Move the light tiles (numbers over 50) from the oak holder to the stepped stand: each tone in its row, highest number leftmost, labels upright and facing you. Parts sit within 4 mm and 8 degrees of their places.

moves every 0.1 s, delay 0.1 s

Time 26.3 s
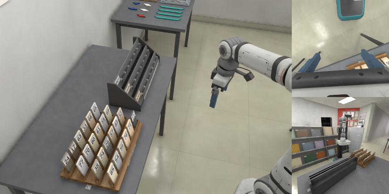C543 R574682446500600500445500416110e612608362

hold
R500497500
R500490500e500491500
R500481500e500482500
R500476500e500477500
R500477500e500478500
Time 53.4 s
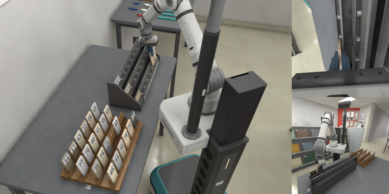C543 R511746607520598495405521523006e537626552

R502508499
hold
R500501500
hold
hold
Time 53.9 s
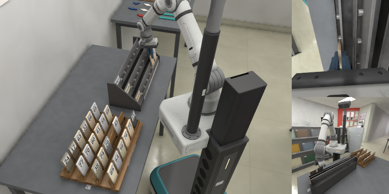C543 R511748607521598495405521523006e537627553

R500499500500500501516
R500498500
R500497500
R499495500
R497486500
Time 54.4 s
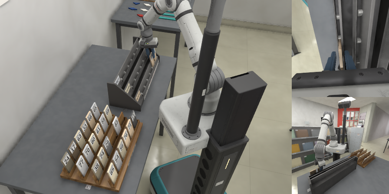C543 R511747607520598495405521523022e537627553

R494477499
R490471491
R485471481
R480474467
R476478457
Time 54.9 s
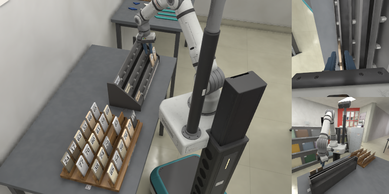C543 R506735602520598495405520523022e538622547

R475483451
R475487449
R475491448
R475492448
R476494447
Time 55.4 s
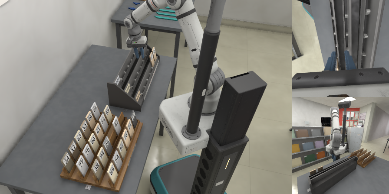C543 R493728576520598496405521523022e536614531

R476495447
R476497447
R476498447
R476498447
R476497447
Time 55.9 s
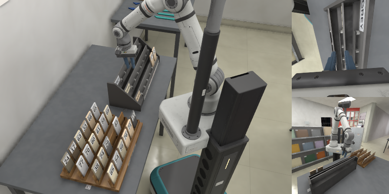C543 R480726549520598496405521523022e532610518

R476498447
R476499447
R476500447
R477501446
R477502446
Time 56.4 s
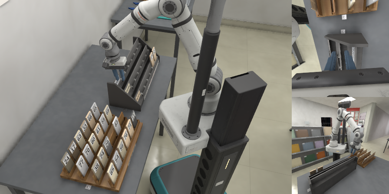C543 R468725521520598496405521523022e527610507

R477504447
R477505447
R478506447
R478506446
R478507446
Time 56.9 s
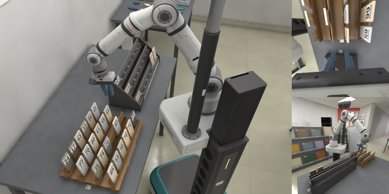C543 R457728494520598496405521523022e520614496

R479509447
R479511447
R480514448
R483518452
R489520464
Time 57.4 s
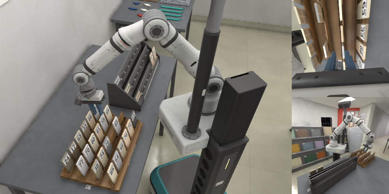C543 R446734466521598496405521523022e510622483

R494520478
R498512490
R500505497
hold
hold
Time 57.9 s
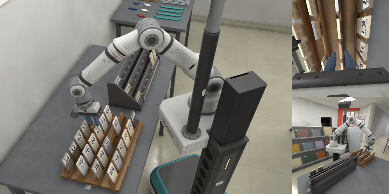C543 R443740458520598495405521523022e505628477

R502508500500501500500
R504517500
R505522499
R504520499
R503515499
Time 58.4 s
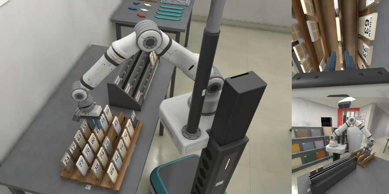C543 R445747458520598495405521524022e503630477

R502508500500500500478
R501504500
hold
R500501500
hold
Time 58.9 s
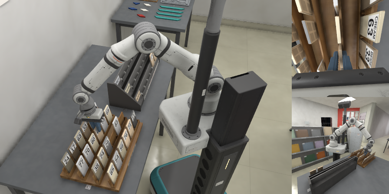C543 R446750457520598495405521524007e502632476

hold
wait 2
R498488501
R496474501
R493458502
R493449503
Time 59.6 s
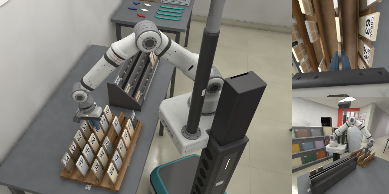C543 R445746458520598495405521524006e503630477

R493444506
R496446512
R502453523
R509461535
R515471545
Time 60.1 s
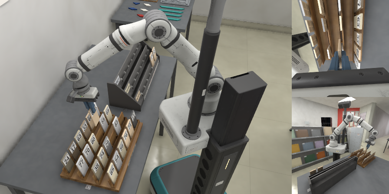C543 R443719463520598495405521524006e512620481

R519480551
R522489554
R524495555
R525499554
R525502554
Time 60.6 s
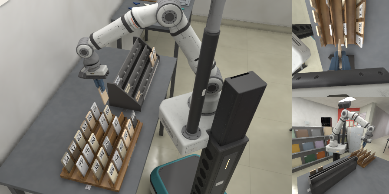C543 R454710491520598494405521524006e526610495

R525504554
R526506554
R526506553
R526507553
R525507553
